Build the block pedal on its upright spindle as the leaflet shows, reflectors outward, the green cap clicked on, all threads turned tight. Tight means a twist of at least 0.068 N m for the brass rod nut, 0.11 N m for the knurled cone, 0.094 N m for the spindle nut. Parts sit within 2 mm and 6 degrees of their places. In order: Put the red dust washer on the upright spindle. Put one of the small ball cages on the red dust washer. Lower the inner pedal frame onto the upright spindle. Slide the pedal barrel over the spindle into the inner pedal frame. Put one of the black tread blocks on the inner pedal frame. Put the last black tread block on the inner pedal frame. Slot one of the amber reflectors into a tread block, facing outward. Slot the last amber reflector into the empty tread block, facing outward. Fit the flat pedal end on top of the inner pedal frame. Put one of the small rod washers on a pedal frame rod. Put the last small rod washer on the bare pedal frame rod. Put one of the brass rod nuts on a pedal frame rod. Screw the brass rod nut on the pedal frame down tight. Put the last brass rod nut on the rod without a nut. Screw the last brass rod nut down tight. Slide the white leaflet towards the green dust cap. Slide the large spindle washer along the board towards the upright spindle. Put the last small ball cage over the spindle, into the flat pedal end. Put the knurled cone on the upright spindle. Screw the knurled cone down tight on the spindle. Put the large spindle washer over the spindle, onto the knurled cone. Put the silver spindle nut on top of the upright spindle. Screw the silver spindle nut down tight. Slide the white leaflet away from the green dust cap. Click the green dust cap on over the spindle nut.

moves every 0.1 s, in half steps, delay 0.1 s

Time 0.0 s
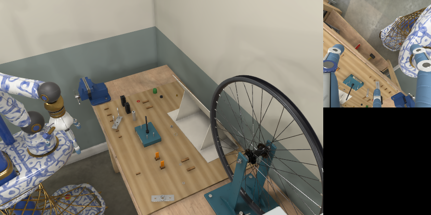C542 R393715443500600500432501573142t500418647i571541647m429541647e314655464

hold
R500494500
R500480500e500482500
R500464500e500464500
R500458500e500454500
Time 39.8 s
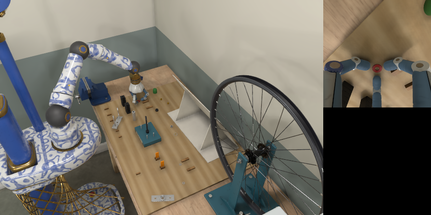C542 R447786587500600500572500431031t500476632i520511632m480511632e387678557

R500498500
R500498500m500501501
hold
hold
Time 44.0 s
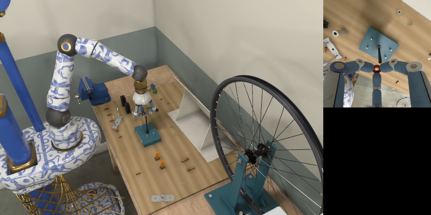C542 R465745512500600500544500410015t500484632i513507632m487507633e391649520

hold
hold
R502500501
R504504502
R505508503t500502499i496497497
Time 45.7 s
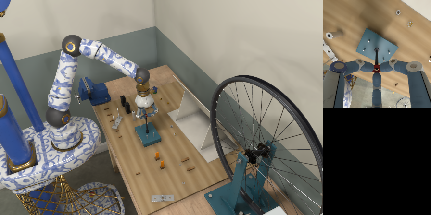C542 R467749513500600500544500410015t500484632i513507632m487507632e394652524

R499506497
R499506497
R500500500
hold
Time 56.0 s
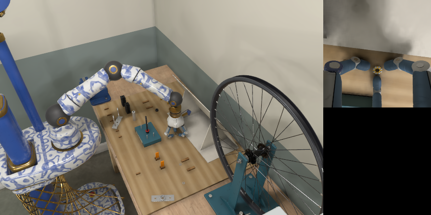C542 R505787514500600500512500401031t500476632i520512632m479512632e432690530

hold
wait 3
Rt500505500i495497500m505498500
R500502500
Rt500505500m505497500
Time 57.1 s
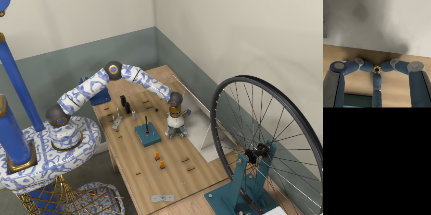C542 R505786514500600500512500401017t500483633i514508633m486508633e432690530

Rt500501499i497498498m503499498
Rt500502498i495497497m505498497
Ri496498497
Rm504498497
hold
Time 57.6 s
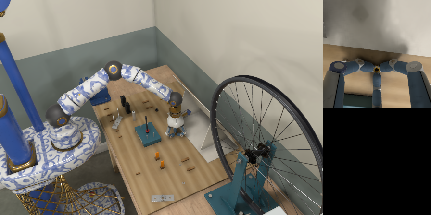C542 R505786514500600500512500401015t500483632i513507632m487507632e432690530

hold
R500482500m504498498
R500460500500496500500
R500434500500492500500
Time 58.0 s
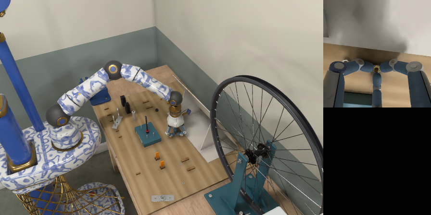C542 R505784514500600500512500401015t500483632i513507632m487507632e432689530

R500418500500488500500m503498498
R493406501500486500500
R482404500500484500500
R459418497499484502500
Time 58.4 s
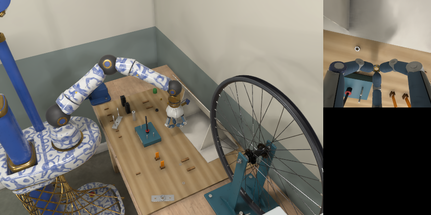C542 R503764514501600500523500403015t500483632i513507632m487507632e426678527

R433434494499484502500
R415450494501484503500e428432503
R407460492501484503500
R406468494499484502500
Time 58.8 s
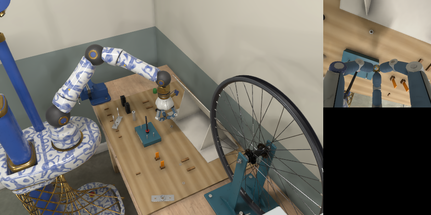C542 R489753513501600500533500405015t500483632i513507632m487507632e415667527

R406470494499486502500
R418472493498486504500
R433476494498488504500
R450484496
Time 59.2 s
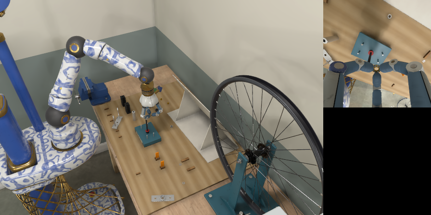C542 R472747512501600500543500410015t500483632i513507632m487507632e398654523

R465488498499498502500
R482494500
hold
hold
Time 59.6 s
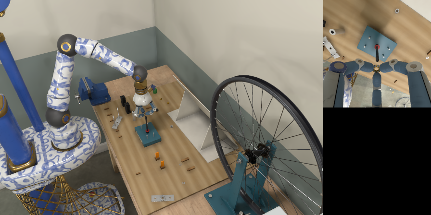C542 R465745511501600500544499410015t500483632i513507632m487507632e391649519

R500500500
hold
R502504501
R505508503
R505510503
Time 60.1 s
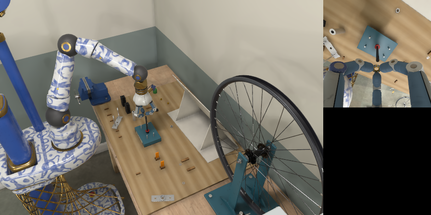C542 R465745511500600500544499410015t500483632i513507632m487507632e392649520

R505510503
R505508503499500502500
R504506502
R502506501
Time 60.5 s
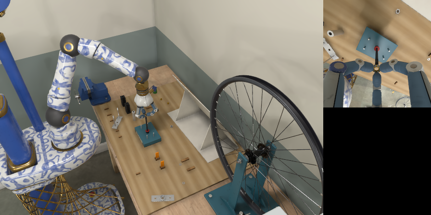C542 R467747512500600499544499410015t500483632i513507632m487507632e394651521

R500506500i497497498
R500506500
R500504500
R500504500
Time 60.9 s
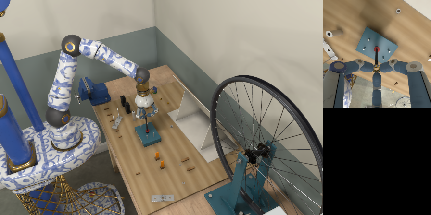C542 R467749512499600499544499410015t500483632i513507632m487507632e394651522

R500504500
R500506500
R500500500
hold
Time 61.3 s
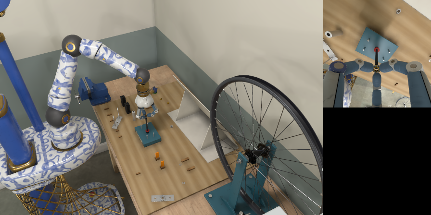C542 R467749512499600499544499410015t500483632i513506632m487507632e395651522

hold
hold
hold
hold
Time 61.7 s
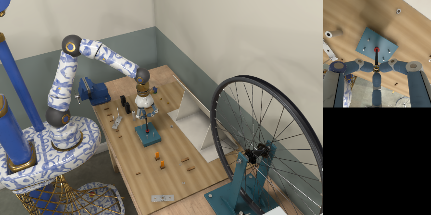C542 R467749512499600499544499410015t500483632i513506632m487507632e395651522

R498498499
R498494499t500503498i497499499m502497498
R500494500
R502496501
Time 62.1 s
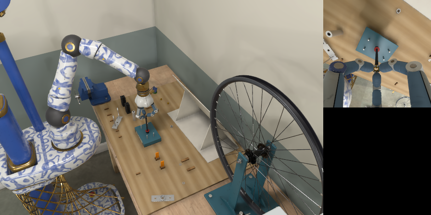C542 R467749512499600499544499410015t500483632i513506632m487507632e394651522

Rt500502499i499500499m502498499
hold
R500502500
R500504500
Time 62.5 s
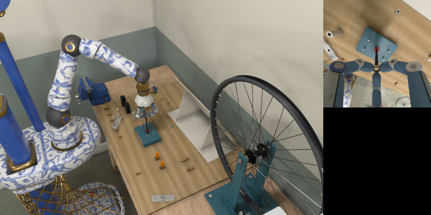C542 R467748512499600499544499410015t500483632i513506632m486507632e394651522

R500504500
R500504500
R500504500
R500504500
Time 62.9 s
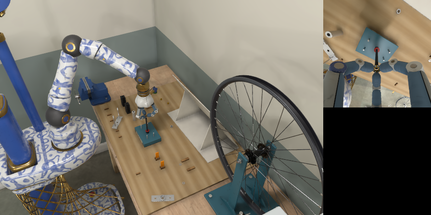C542 R467749512499600499544499410015t500484632i513507632m486506632e395651522

R500504500
R501508498
R501510498
R500508500
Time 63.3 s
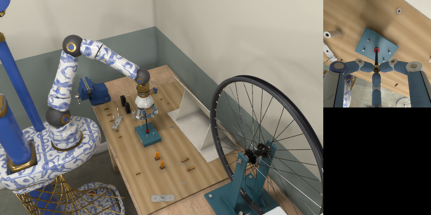C542 R467751512499600499544499410015t500483632i513507632m486506632e395652522

hold
hold
hold
R498514499
R498532499
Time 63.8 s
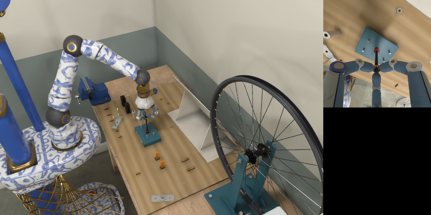C542 R467752512499600499544499410015t500483632i513507632m486506632e396652523

R501546498
R501550498i498498499m502499498
R501552498t500503499i497498499m504499498
R499550497i496497499
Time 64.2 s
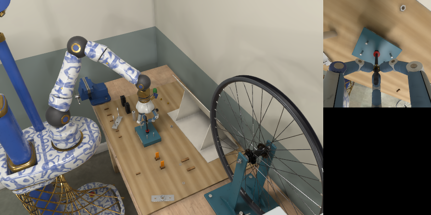C542 R467760512499600499544500410015t500483632i513507632m487506632e399655525

R498540499i496498498
R500528500
R501514498m503498498
hold
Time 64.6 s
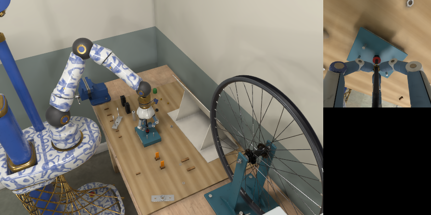C542 R467769512499600499544500410015t500483632i513506633m487506632e403658527

hold
Rt500503498i497498498
Rt500501499i499499499m501500499
Rt500499500i501500500m499500500
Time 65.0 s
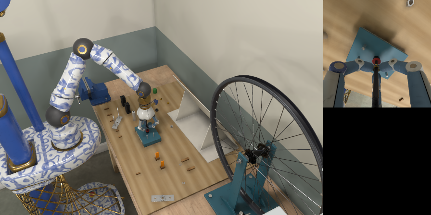C542 R467769512499600499544500410015t500483632i513506633m487506632e404658527

Rt500499500i501501500m499501500
Rt500498500i502502500m498501500
Rt500497500i503502500m497502500
Rt500494500i506504500m494504500
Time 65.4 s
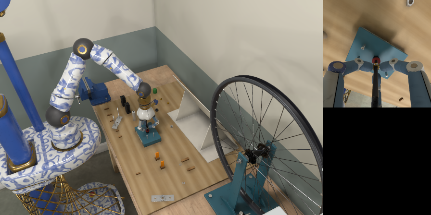C542 R467769512499600499544500410019t500481632i515507633m485507632e404658527

Rt500496500
Ri504503500m496503501
hold
Ri500501500
hold
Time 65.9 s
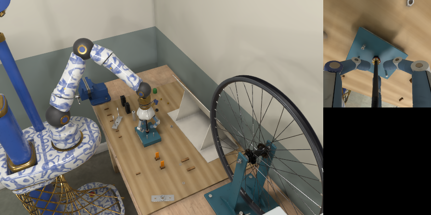C542 R467769512499600499544500410030t500477632i520511633m480511633e404658527

hold
R500478500t500503500i497499500m502499500
R499454502t500502500i497499499m503499499
R499424502t500502500i498499500m502499500
R499408502500496500500t500501499i498499499m502499499
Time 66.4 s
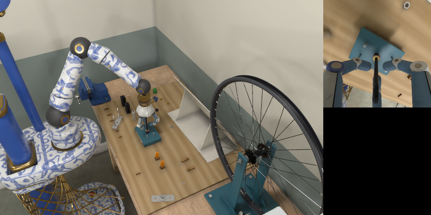C542 R467763512500600499544500410026t500479632i518511632m482510632e401656526

R493414505500474500500t500503499i496497498m504498498
R485436512499448502500t500500499i499499500m501500500e461472471
R475462521499428502500t500502500i497498499m503498499e467478473
R467484528498420504500t500499501i502501501m498501501
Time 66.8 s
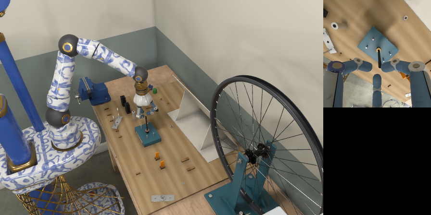C542 R465747514500600499566499424021t500480631i515509631m484509631e392649519

R463502528498418504500t500500501
R463510528498418504500
R465514529499418502500m499501501
R464514531501416503500
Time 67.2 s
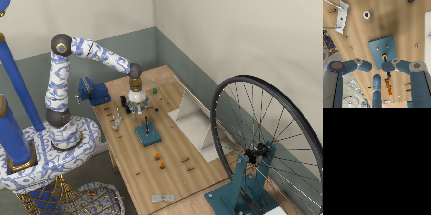C542 R457747520500600498597500475023t500480632i517510632m483510632e387646514

R462514530500416504500
R463514528500418504500
R465514529501418503500
R465514529501418503500
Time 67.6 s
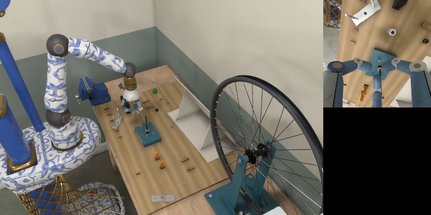C542 R449750526500600497594501535024t500480632i517510632m483510633e384644510

R465514529500418504500
R463514528498418504500
R463514528500416504500
R465514529500416504500
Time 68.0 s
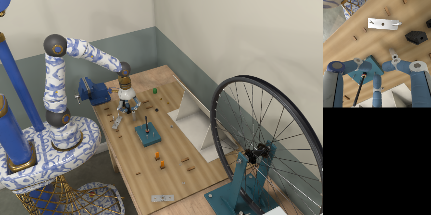C542 R442754532500600496556503582024t500480632i517510632m483510633e382643508

R465514529500418504500
R465514529500418504500
R463514528500418504500
R463514528500418504500
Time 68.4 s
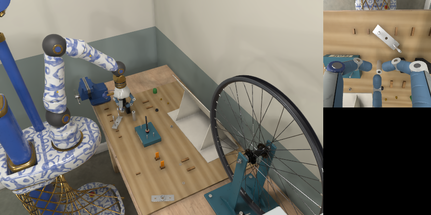C542 R434757538499600495499505600024t500480632i517510632m483510633e381643508

R464514531502418505500
R465514529502420505500e493502512
R466514525500428504500
R474510520500440504500
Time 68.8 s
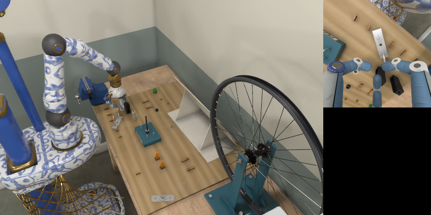C542 R426760544499600495443504582024t500480632i517510632m483510633e380643509

R487504511501464503500
R495502504
R497500501500498500500
hold
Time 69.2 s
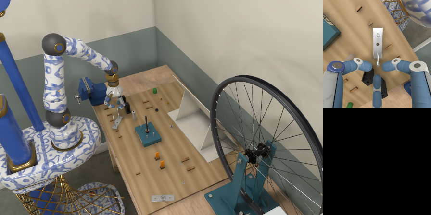C542 R423761547499600494426503568024t500480632i517510632m483510633e379643510

R500502500
R500516500
R496532498502502501500
R496538498
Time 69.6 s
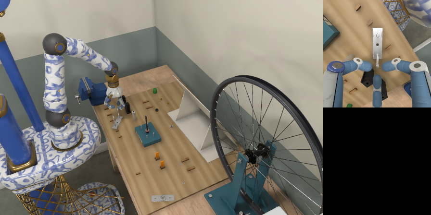C542 R423763547499600494426503568024t500480632i517510632m483510633e380644511

R498534499
R500520500
hold
hold
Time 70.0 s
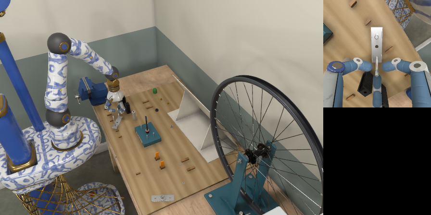C542 R423769547498600495427502568024t500480632i517510632m483510633e383645515

hold
Rt500503500i498499500m502498500
Rt500505500i496498500m504497500
Rt500505500m504497500
Rt500504500i496498500m505498500
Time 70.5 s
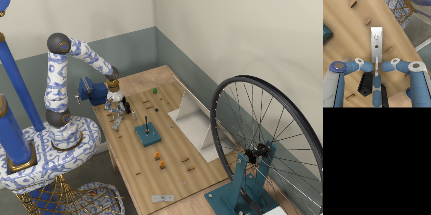C542 R423769547499600495427502568018t500484632i515509632m485508633e383645515

Rt500504500i496498500m505498500
Rt500504500i496498500m505498500
Rt500504500i496498500m505497500
Rt500504500i496498500m504497500
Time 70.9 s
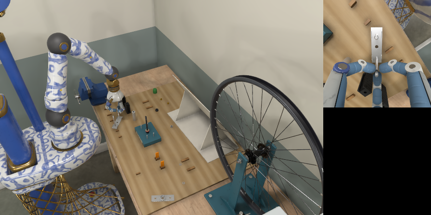C542 R423769547499600495427502568007t500489632i510506632m490506633e383645515

Rt500504500i496498500m500499499
Rt500499500i496497500
Rt500502498i498498498m504497497
Rt500506495i493496494m510494493
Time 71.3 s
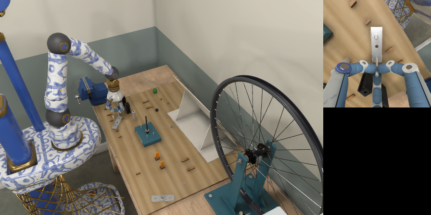C542 R423769547499600495427502568003t500490633i507504633m491505633e383645515

Rt500510494i491495491m513493491
Rt500509494
hold
hold
R501478498500510500500i491495493
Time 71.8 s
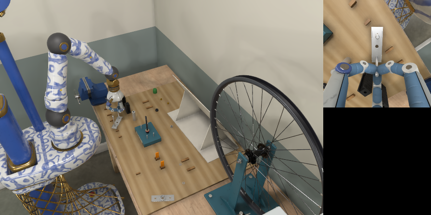C542 R423769547499600495427502568001t500492632i506504631m492505633e383645515

R500454500501524498500m512493491
R500426500501546498500
R502408501501566498500m513492490
R510402494501580498500t500509493i489494491m514491488
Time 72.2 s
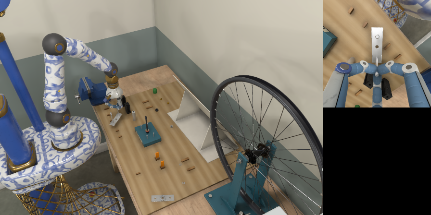C542 R423760547499600496440502580001t500492632i506504631m492505633e379643509

R522406484501582498500t500511492i488493489m515491486
R544426469500582500500i487492489m516490486
R564448455500584500500m516490485
R578464446500584500500
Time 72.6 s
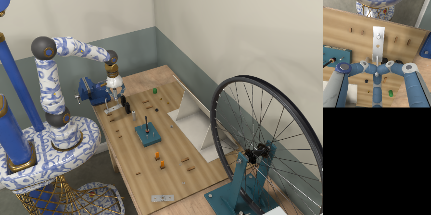C542 R427742543499600499494501600001t500492632i506504631m492505633e374640498

R580472442500582500500
R580476442500580500500
R581476441500582500500
R581474441500582500500
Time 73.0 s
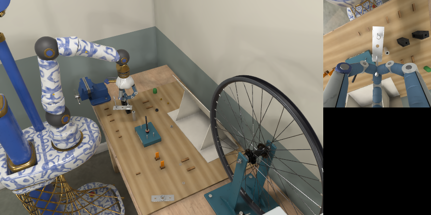C542 R444735532498600501552501585001t500492632i506504632m493505633e378641499

R581474441500582500500
R581476441500582500500e543516534
R580476442500580500500
R574480446500574500500
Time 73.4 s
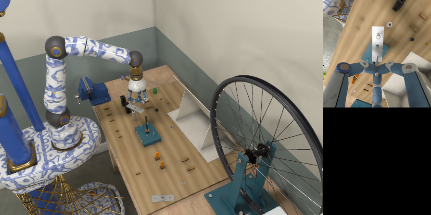C542 R461730519497600503592501540001t500492632i506504632m493505633e386643505

R564488452502564501500
R544502467502540501500
R525512482500518500500
R508512493498506499500
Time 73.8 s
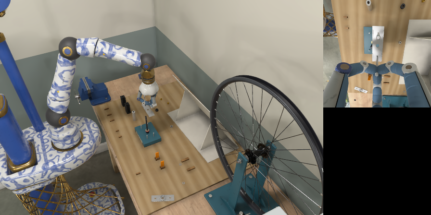C542 R475728510497600505600503496001t500492632i506504632m493505633e397648510

hold
R500500500
hold
hold
